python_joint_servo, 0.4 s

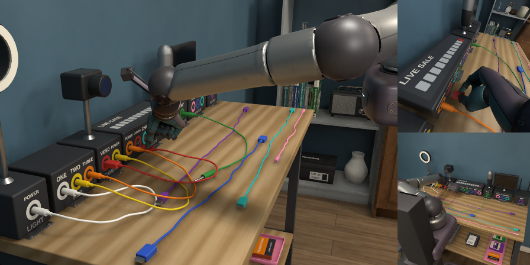R joints -66 94 -74 77 46 50 110, 636 138 845, 45 -2 -89, -1 -100 2, 0, tips 14 38 123, 18 56 124, 6 45 63, -10 42 57, -22 42 51. Torso joints 727. Base. Camera 184 998 1196, 33 -89 -32, -94 -35 0
arm.servo_j([-1.159, 1.637, -1.299, 1.346, 0.798, 0.874, 1.927])
arm.gripper.move(0.000)
arm.move_thumb(0.014, 0.038, 0.123)
arm.move_index(0.018, 0.056, 0.124)
arm.move_middle(0.006, 0.045, 0.063)
arm.move_ring(-0.010, 0.042, 0.057)
arm.move_little(-0.022, 0.042, 0.051)
torso.move(0.727)
base.move(0.000, 0.000, 0.000)

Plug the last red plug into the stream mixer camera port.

arm.servo_j([-1.126, 1.667, -1.329, 1.259, 0.765, 0.924, 1.970])
arm.move_thumb(0.018, 0.062, 0.112)
arm.move_index(0.020, 0.034, 0.113)
arm.move_ring(-0.011, 0.043, 0.056)
arm.move_little(-0.022, 0.042, 0.050)
